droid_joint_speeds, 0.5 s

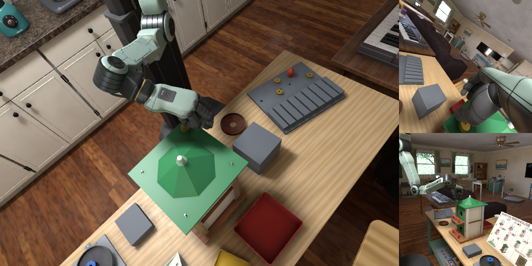R joints 62 14 102 52 -101 -66, 455 -320 348, 24 9 -97, 90 35 25, 36, tips 23 29 149, 31 83 150, 8 84 150, -13 48 80. Torso joints 826. Base. Camera 770 -559 915, -43 31 -85, 78 60 -18

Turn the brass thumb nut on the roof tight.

[0.01, 0.12, -0.17, 0.00, 0.02, -0.05, 0.70, -0.004, -0.006, 0.000, 0.000, 0.000, 0.000, 0.000, 0.000, 0.000, 0.000, 0.000, 0.000, 0.000, 0.000, 0.000, 0.002]
